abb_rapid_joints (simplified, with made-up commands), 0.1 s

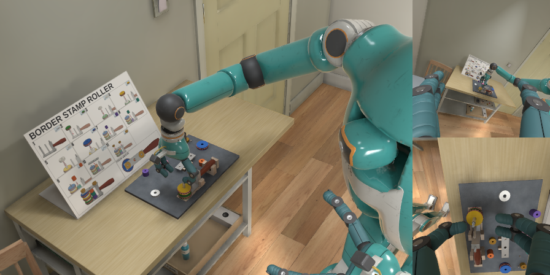R joints 33 55 -16 98 58 -97 83, 446 -379 76, 2 0 -100, 54 -84 1, 44, tips 0 -31 129, 12 30 131, -12 30 131. L joints 16 44 17 132 -72 58 -100, 389 162 392, 38 -92 -7, -83 -37 42, 126, tips 0 75 145, 12 -74 147, -12 -74 147. Torso joints 461. Base. Camera 689 583 993, -26 -74 -62, -93 37 -5
T_ROB_R: MoveAbsJ [33.0,55.2,-16.3,97.9,57.5,-97.2,82.9], v10, fine, tool0;
T_ROB_R: g_MoveTo 44.2;
T_ROB_R: Set_thumb [0.0,-31.4,129.3];
T_ROB_R: Set_index [11.5,29.9,130.9];
T_ROB_R: Set_middle [-11.5,29.8,130.5];
T_ROB_L: MoveAbsJ [16.0,44.1,17.1,132.1,-71.9,57.6,-99.5], v10, fine, tool0;
T_ROB_L: g_MoveTo 126.1;
T_ROB_L: Set_thumb [0.0,75.2,145.4];
T_ROB_L: Set_index [11.5,-74.1,146.5];
T_ROB_L: Set_middle [-11.5,-74.1,146.5];
Set_torso [460.6];
Set_base [0.0,0.0,0.0];

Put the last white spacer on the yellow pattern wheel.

T_ROB_R: MoveAbsJ [39.0,53.3,-18.5,86.0,56.7,-95.2,76.3], v500, fine, tool0;
T_ROB_R: Set_thumb [0.0,-31.3,129.3];
T_ROB_R: Set_index [11.5,30.0,130.8];
T_ROB_R: Set_middle [-11.5,30.0,130.4];
Set_base [0.0,0.1,0.0];
